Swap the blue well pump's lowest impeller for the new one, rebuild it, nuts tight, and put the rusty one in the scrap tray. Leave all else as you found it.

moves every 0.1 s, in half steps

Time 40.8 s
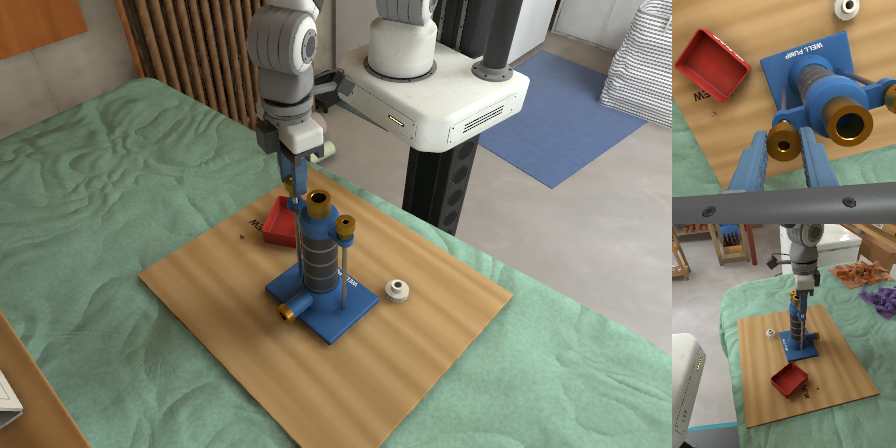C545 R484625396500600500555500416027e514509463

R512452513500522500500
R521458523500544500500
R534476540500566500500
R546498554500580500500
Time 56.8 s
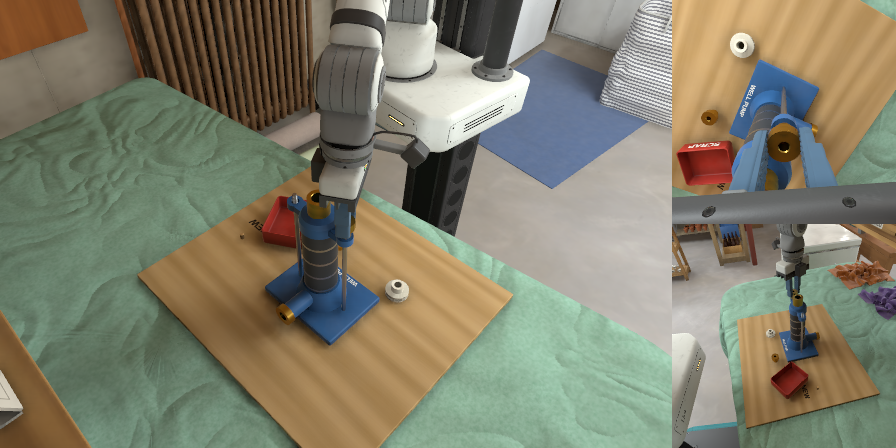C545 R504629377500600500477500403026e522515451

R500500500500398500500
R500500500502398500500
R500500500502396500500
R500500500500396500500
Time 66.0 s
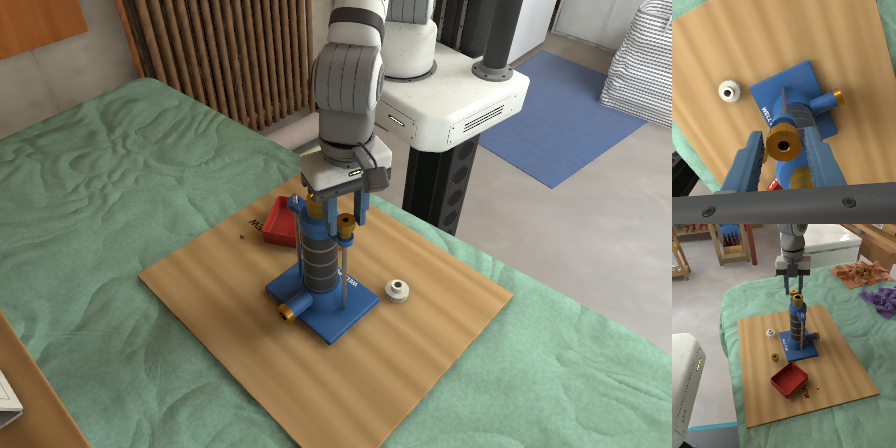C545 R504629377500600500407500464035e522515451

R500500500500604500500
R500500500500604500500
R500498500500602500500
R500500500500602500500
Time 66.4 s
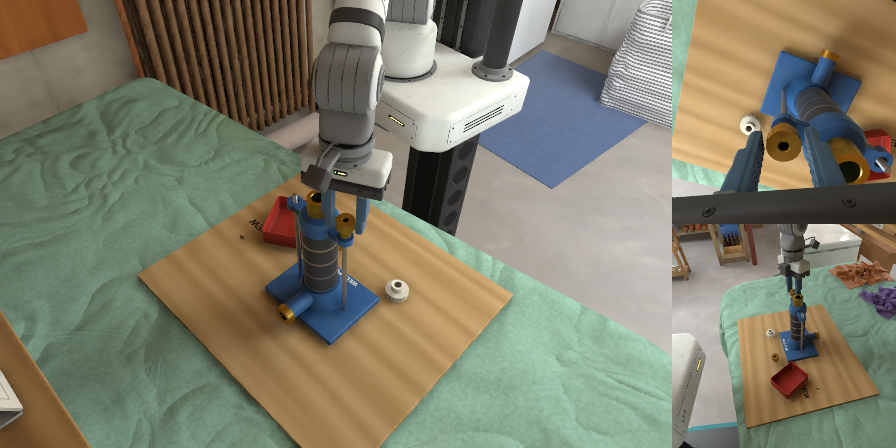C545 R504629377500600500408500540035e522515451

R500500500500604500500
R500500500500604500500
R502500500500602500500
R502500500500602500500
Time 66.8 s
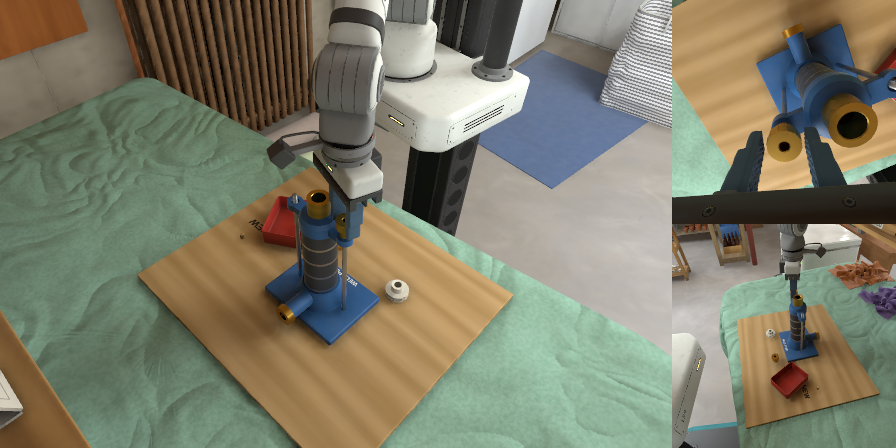C545 R504629377500600500454500589035e522515451

R500500500500604500500
R500498502500604500500
R500498502500602500500
R500500500500602500500
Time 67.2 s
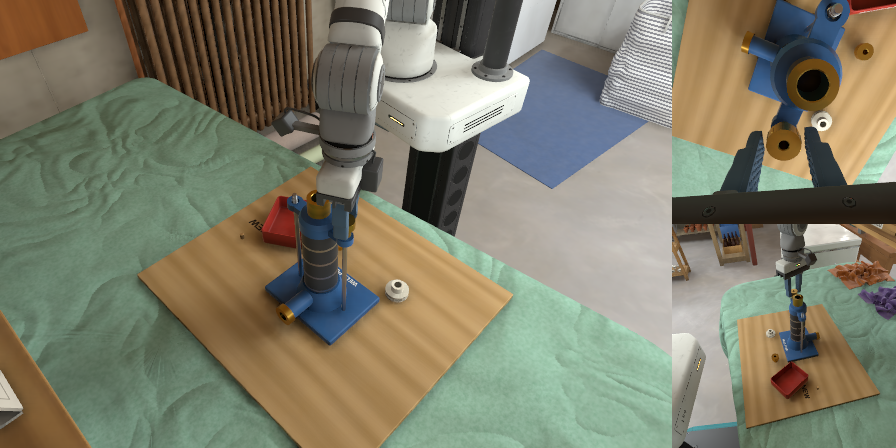C545 R504629377500600500538500592035e522515451

R500500500500604500500
R500500500500604500500
R500500500500596500500
R500500500500560500500
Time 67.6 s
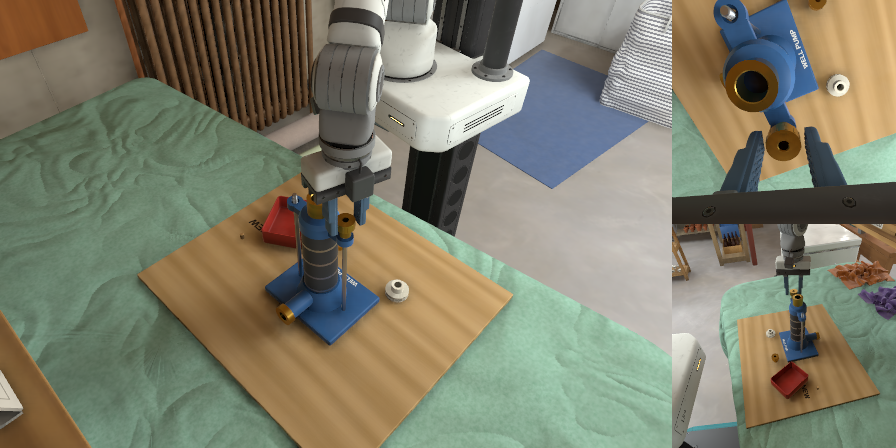C545 R504629377500600500591500540035e522515451

hold
hold
R500498500500500500500
hold
R500500500500498500465
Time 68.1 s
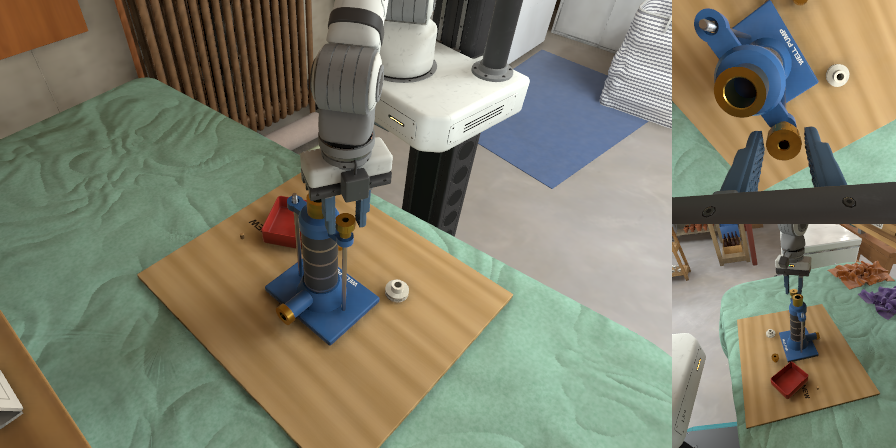C545 R504629377500600500595500532035e522515451

R500500500500494500500
R500500500500484500500
R500500500500450500500
R500500500498414500500
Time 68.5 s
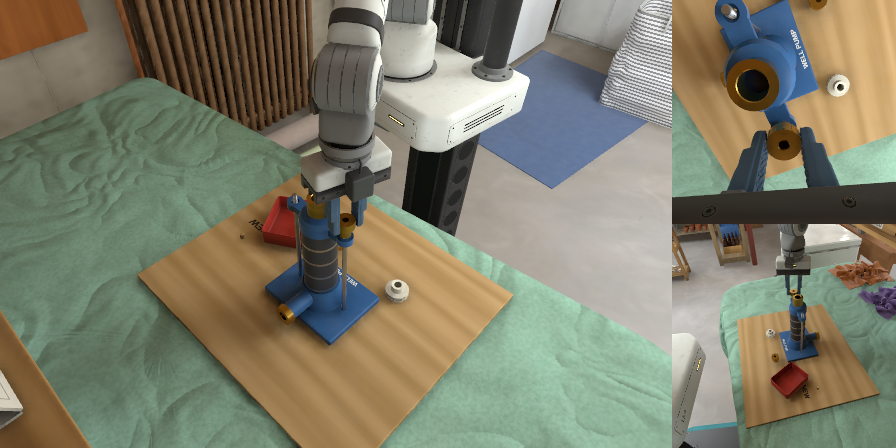C545 R504629377500600500583500556028e522516451

R500500500498400500500
R500500500500398500500
R500500500500396500500
R500500500500396500500
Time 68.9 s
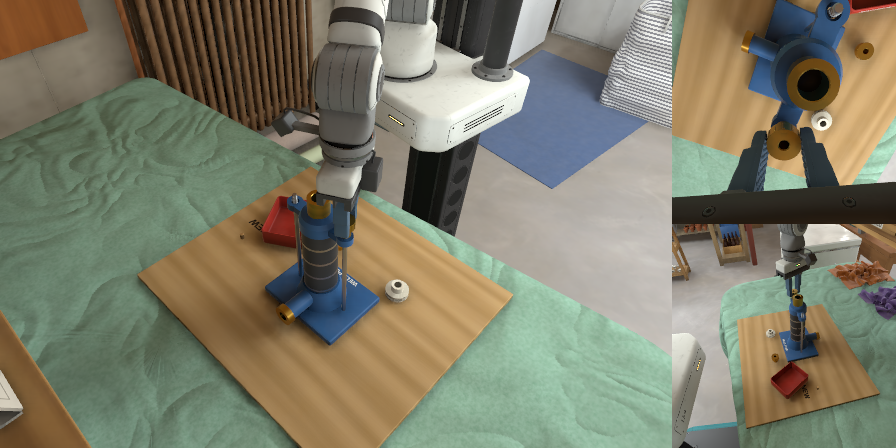C545 R504629377500600500520500598027e522515451

R500500500500396500500
R500500500500396500500
R500500500500398500500
R500500500500398500500
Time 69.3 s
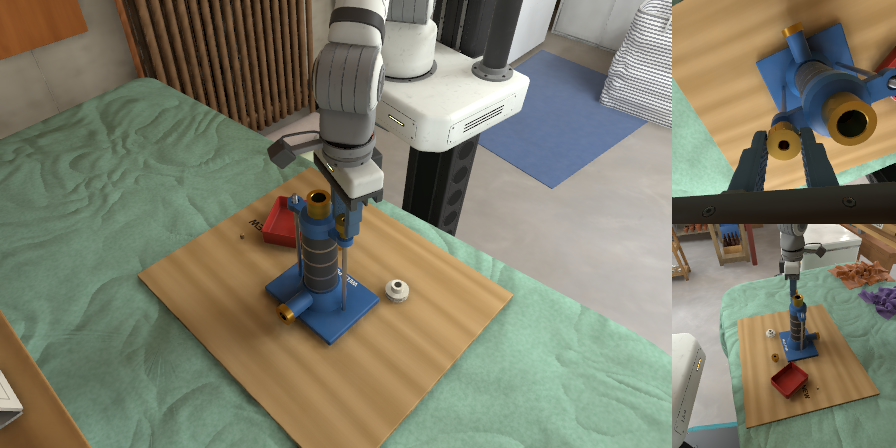C545 R504629377500600500446500584027e522515451

R500500498500396500500
R500500498500396500500
R500500498500396498500
R500500498500396498500
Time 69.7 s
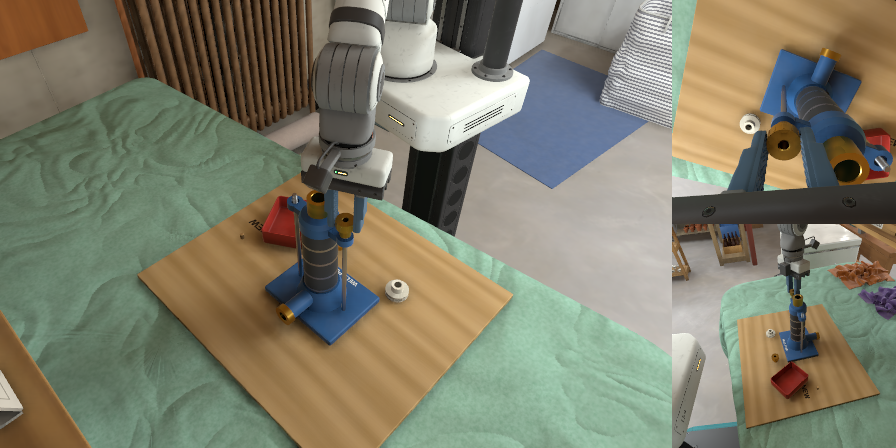C545 R504629377500600501402500521027e522515451

R500500498498398500500
R500500498498398500500
R500500498500396498500
R502500498500396500500
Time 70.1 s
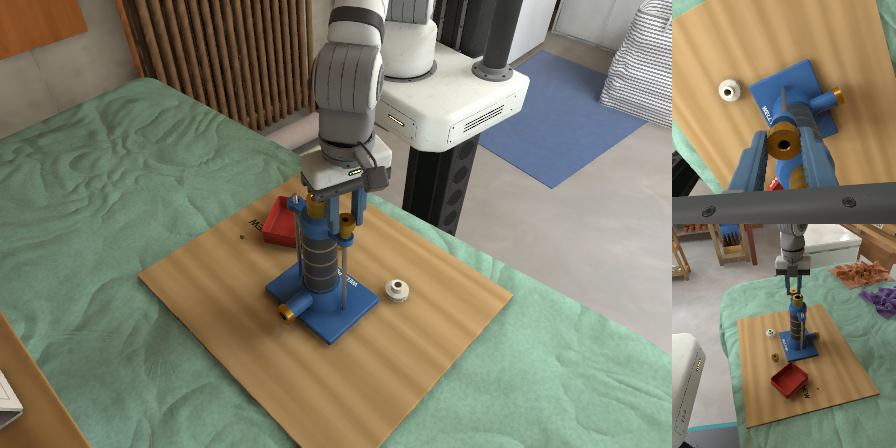C545 R504628377500600500415500447027e522515451

R502500498500396500500
R502500498500396498500
R502500500500398498500
R502500500500398500500
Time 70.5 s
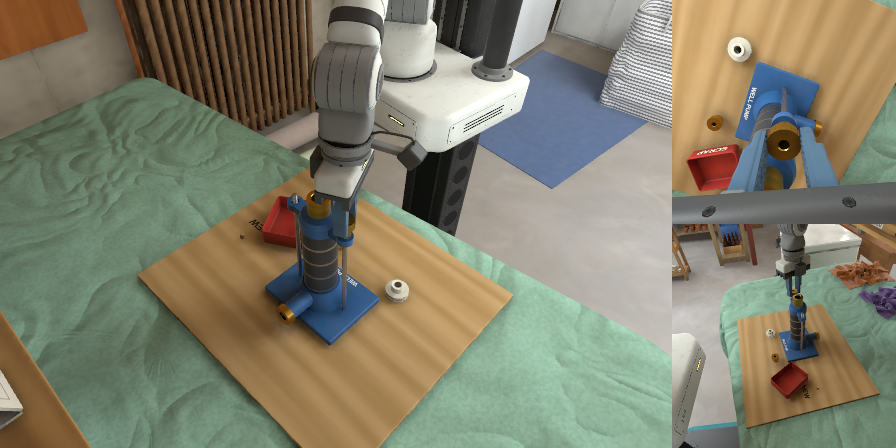C545 R504628377500600500477500403027e522515451

R502500500500396500500
R502500500500396500500
R502500500500396500500
R502500500500396498500
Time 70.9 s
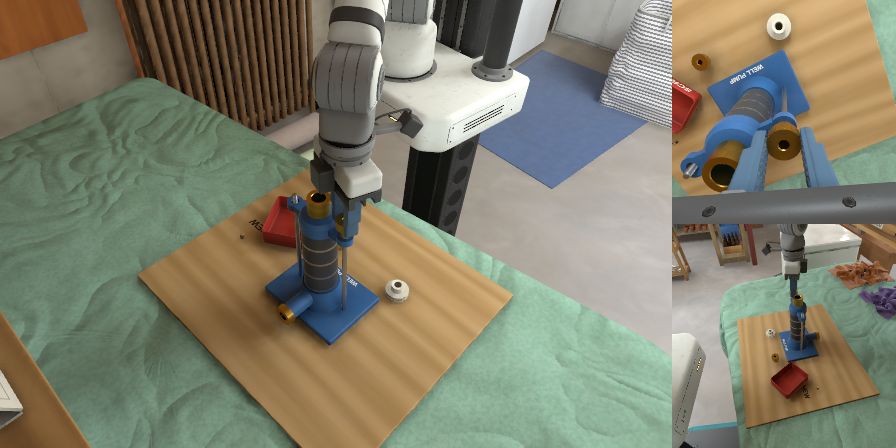C545 R504628377500600500552500415027e522515451

R502500500500398498500
R502500500500404500500
R502500500500440500500
R502500500500478500500
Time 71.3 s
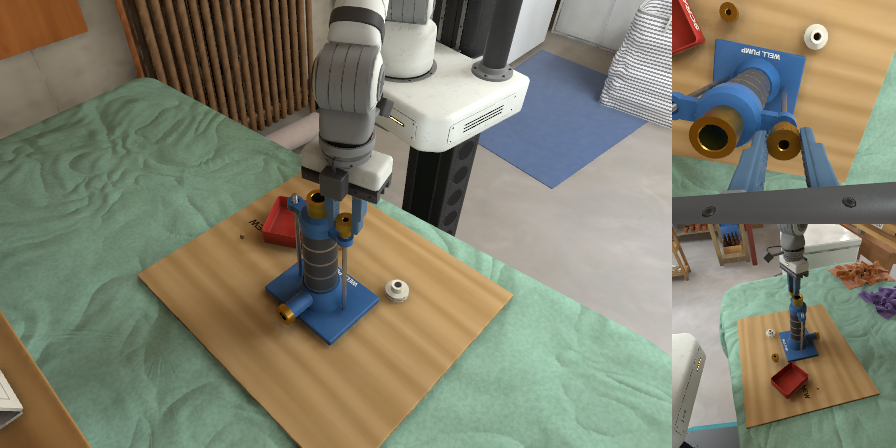C545 R504628377500600500589500455027e522515451

hold
hold
R500500500500508500510
R500500500500518500508
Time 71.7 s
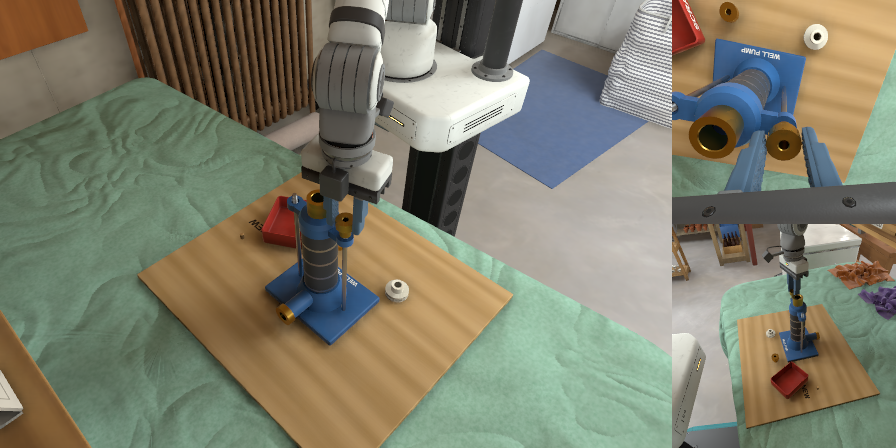C545 R504628377500600500588500452035e522515451

R500500500500552500500
R500500502500586500500
R500500502500600500500
R500498500500602500500
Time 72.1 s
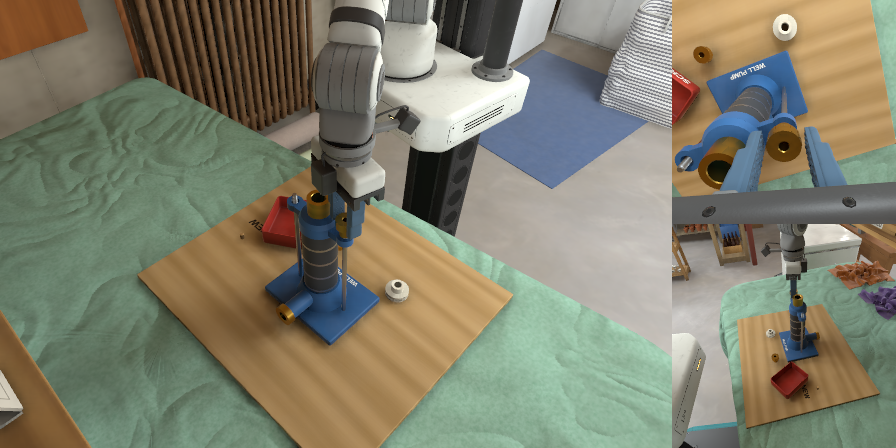C545 R504629377500600500544500410035e522515451

R500498500500604500500
R500500500500604500500
R500500500500602500500
R500500500500602500500
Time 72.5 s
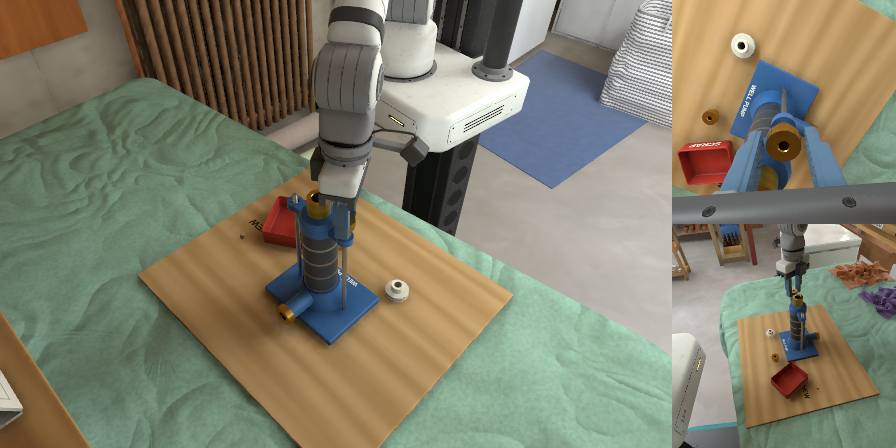C545 R504628377500600500468500405035e522515451

R500500500500604500500
R500500500500604500500
R500500500500602500500
R500500500500602500500
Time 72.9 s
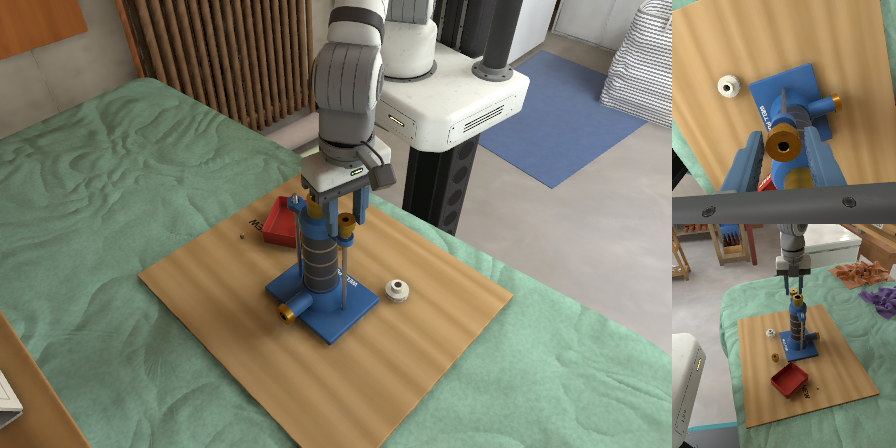C545 R504629377500600500411500455035e522515451

R500500502502602500500
R500500502502604500500
R500500500500604500500
R500500500500602500500
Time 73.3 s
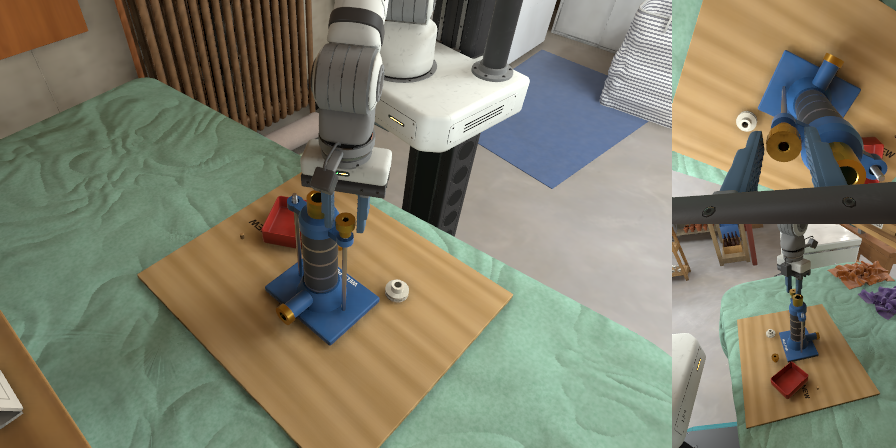C545 R504629377500600500405500530035e522515451

R500498500500602500500
R500500500500604500500
R500500500500604500500
R500500500500602500500
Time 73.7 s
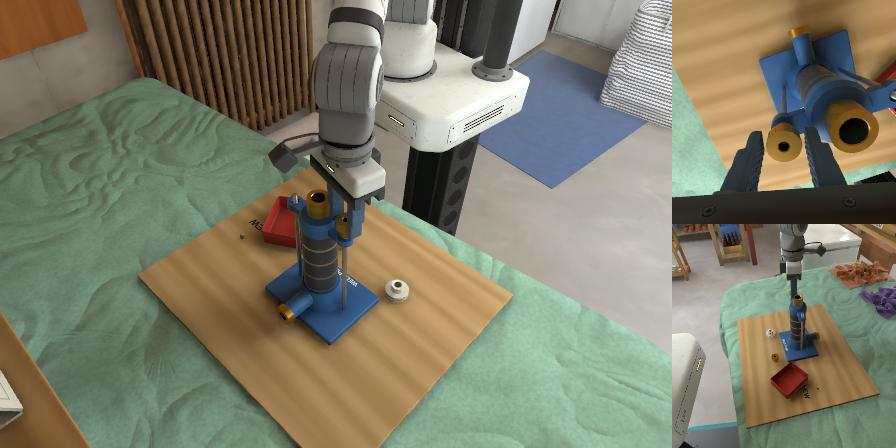C545 R504629377500600500453500589035e522515451

R500500500500602500500
R500500500500604500500
R500500500500604500500
R500500500500596500500
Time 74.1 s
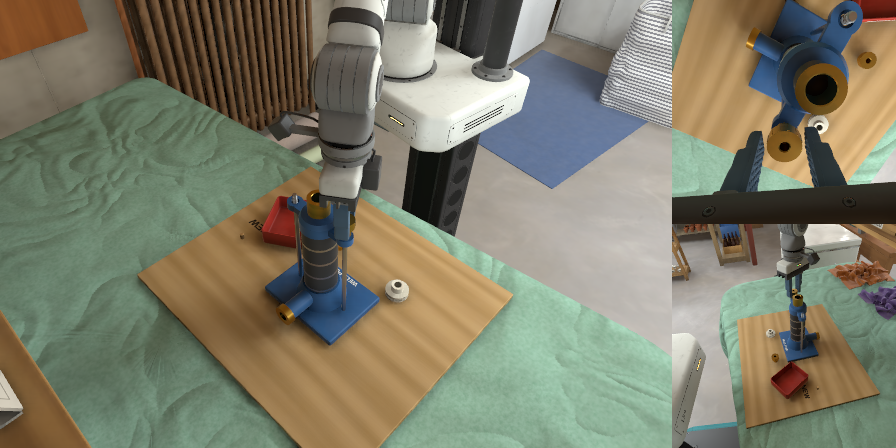C545 R504629377500600500528500596035e522515451

R500500500500560500500
hold
hold
hold
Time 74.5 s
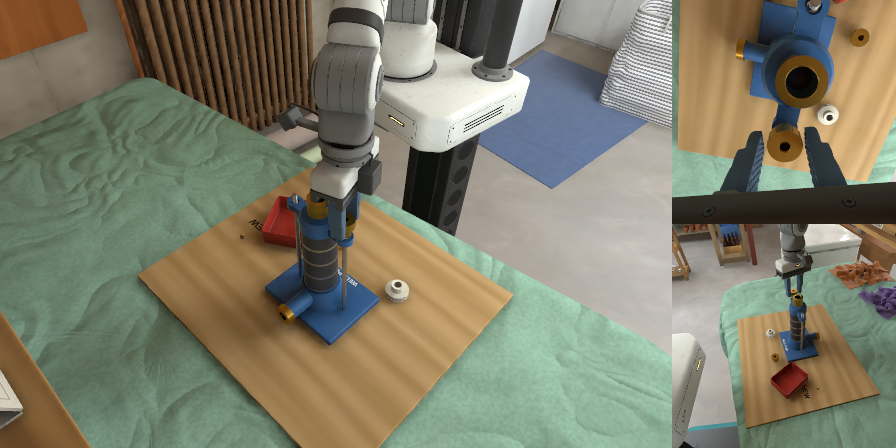C545 R504629377500600500545500589035e522515451

R502498500500494500465
R502498500500482500500
R500500500500448500500
R500500502500416500500
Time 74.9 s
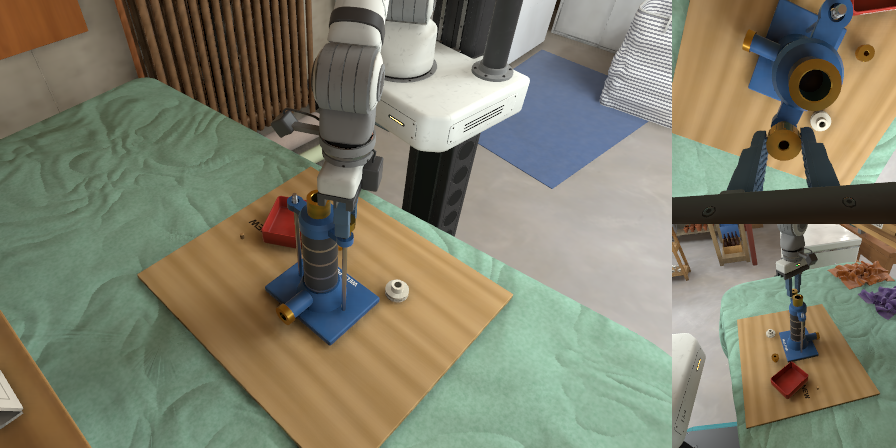C545 R504629377500600500519500598028e522515451

R498500500500400500500
R498500500500398500500
R498500500500398500500
R498500498500396500500
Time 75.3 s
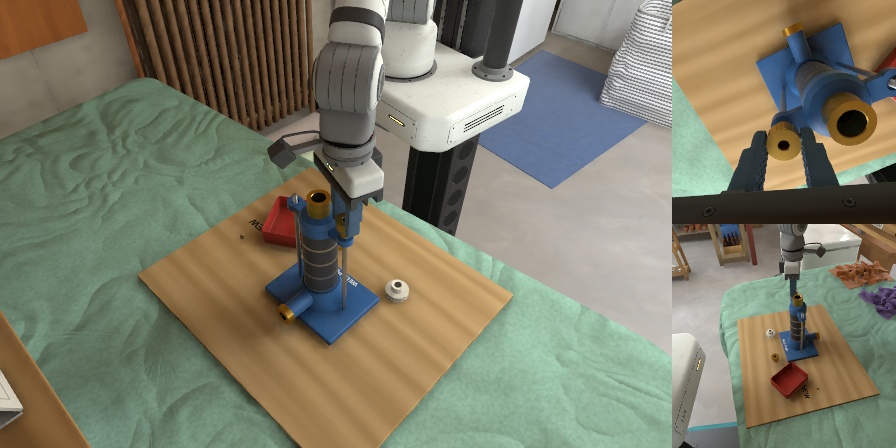C545 R504629377500600500445500584028e522515451

R500500498500396500500
R500500498500396500500
R500500498500396500500
R500500498500398498500
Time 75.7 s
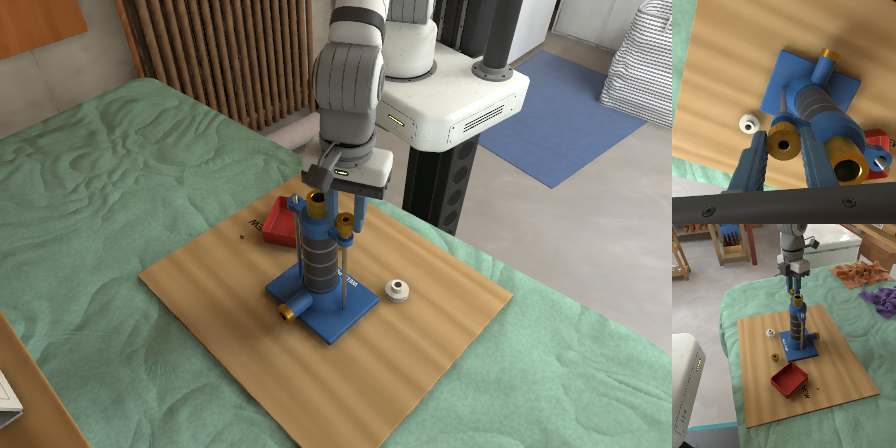C545 R504629377500600500405500530028e522515451

R500500498500398498500
R500500498500396500500
R502500498500396500500
R502500498500398498500
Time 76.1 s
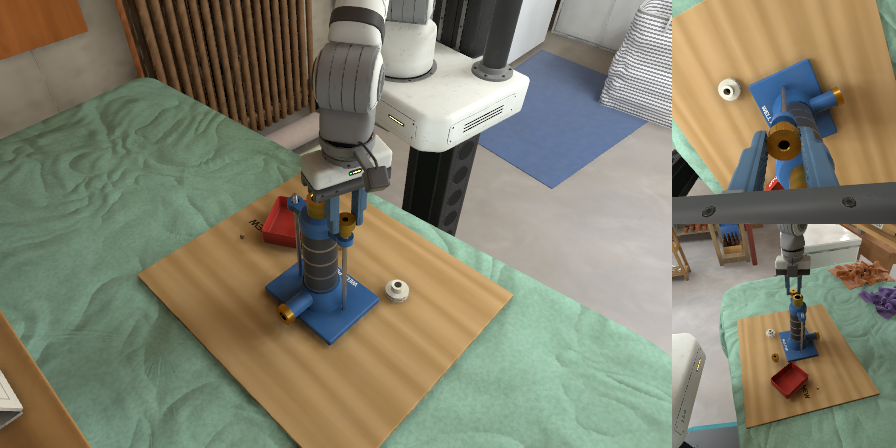C545 R504628377500600500416500446028e522515451

R502500498500398498500
R502500498500396498500
R502500498500396498500
R502500500500398498500
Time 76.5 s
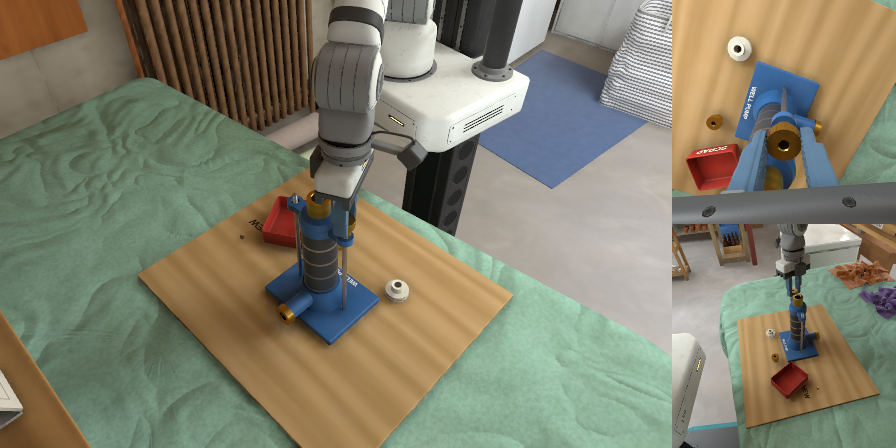C545 R504628377500600500477500403028e522515451

R502498500500398500500
R502498500500396500500
R502496500500396498500
R502496500500398498500
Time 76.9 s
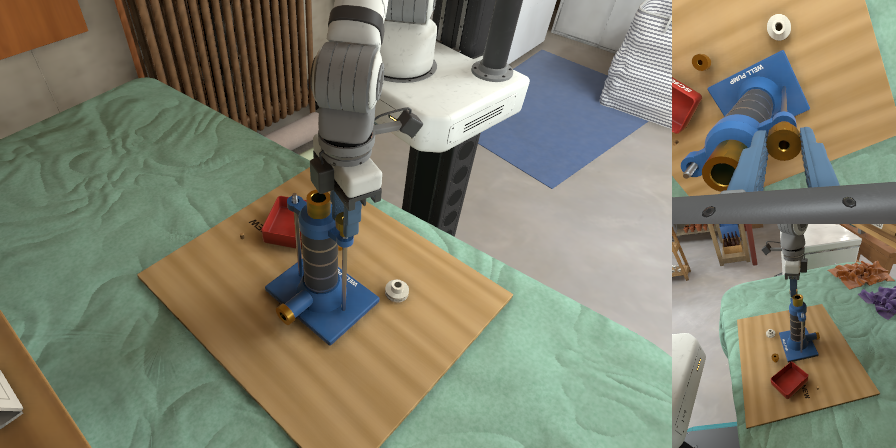C545 R504628377500600500552500415028e522515451

R502496500500398500500
R502496500500404500500
R500498502500440500500
R500498502500478498500
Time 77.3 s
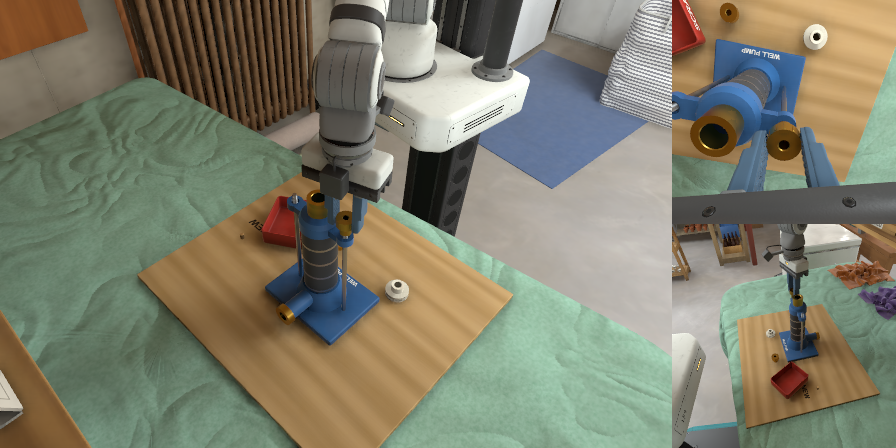C545 R504628377500600500589500455028e522515451

hold
R500498500500500500500
R500496500
R500480500
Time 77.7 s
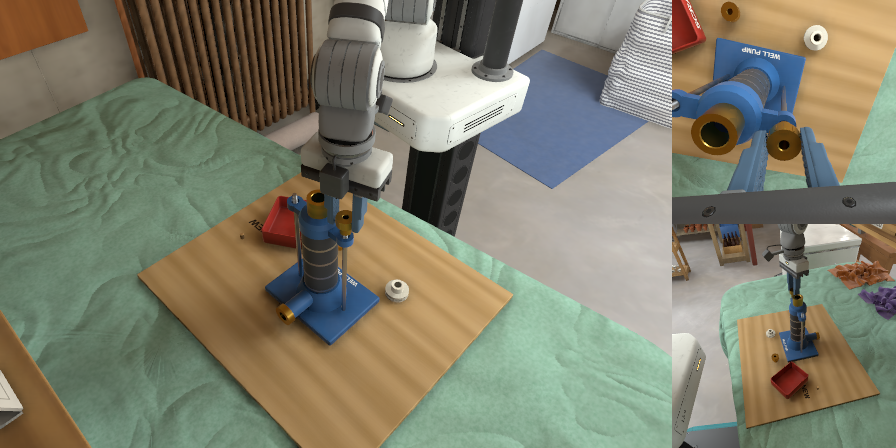C545 R504627377500600500590500456028e522515451

R502464498500504500500
R505456489500520500500
R509460475500540500500
R514474452500562500500
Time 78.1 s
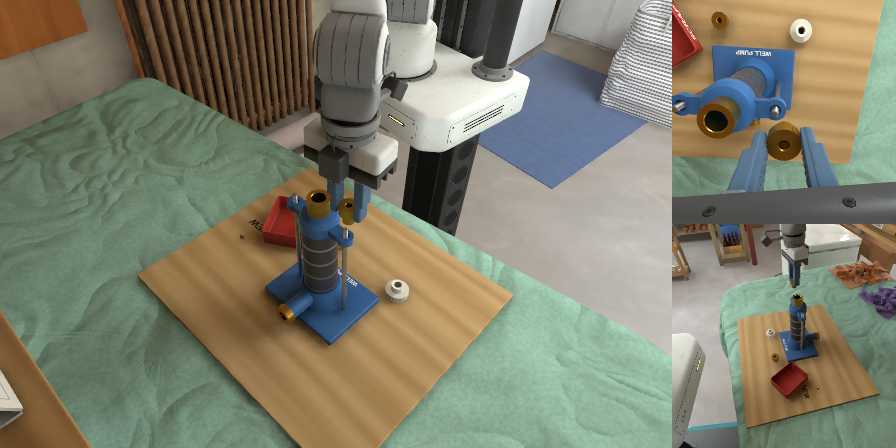C545 R505618373500600500578500437028e523514453

R520492437500578500500
R523514428500590500500
R521532429500596500500
R519546435500598500500
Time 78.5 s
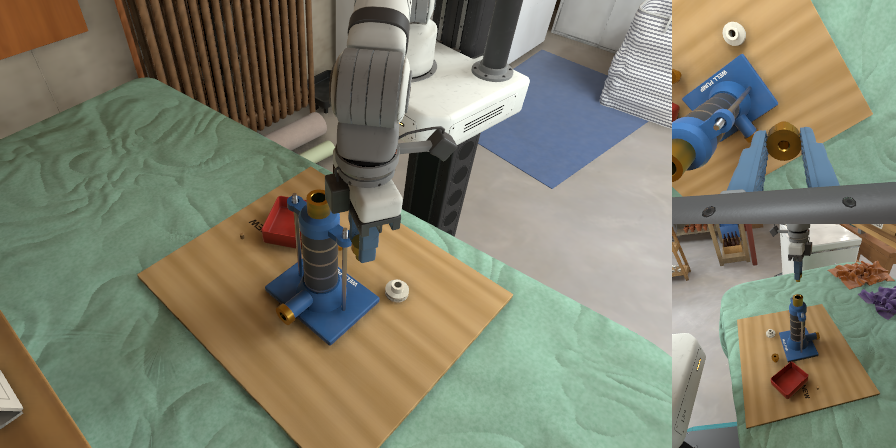C545 R510623357500600500521500402028e524522442

R517556443500598500500
R516564451500598500500
R514568456498598500500
R513572460498598500500
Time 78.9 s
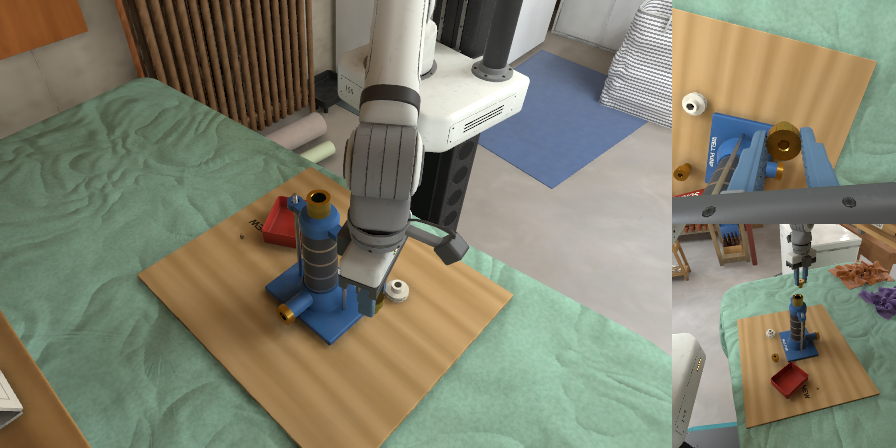C545 R513637347500600500450500414028e525535431

R510574466500600500500
R508578473500600500500
R507580477500598500500
R506580483500598500500
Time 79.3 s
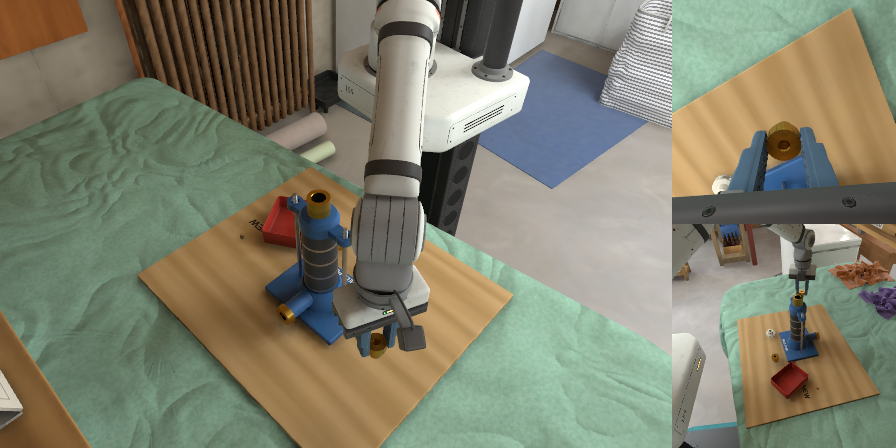C545 R515655341500600500404500471028e525549423

R504580487500592500500
R503582492500564500500
R501580496498534500500
R500564498498514500500
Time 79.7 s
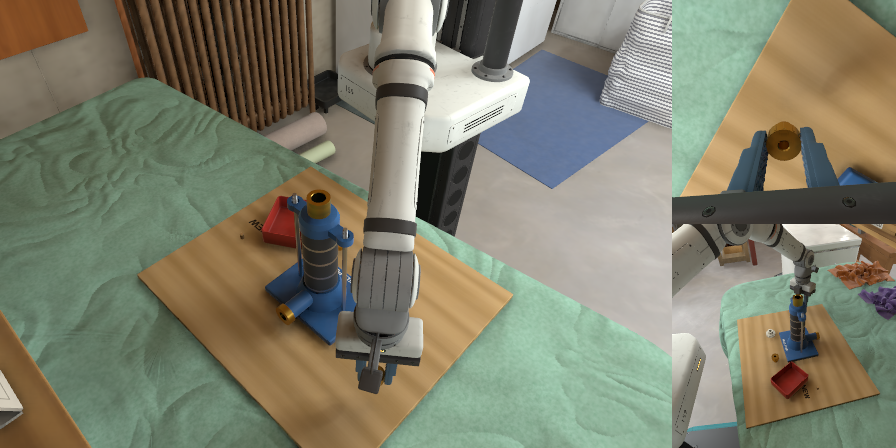C545 R515672340500600500401500512028e525561418

R500542500
R500520500
hold
hold
hold
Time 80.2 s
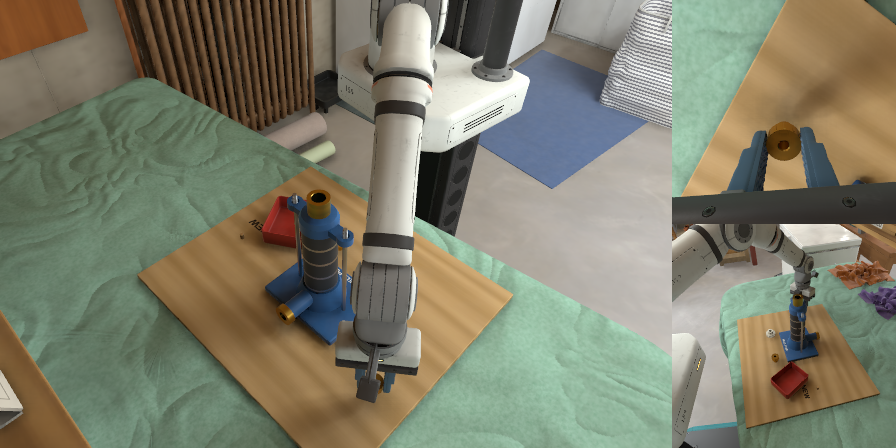C545 R515677339500600500401500512028e525565416

hold
R500508500
R498518500
R498520500
R500514500
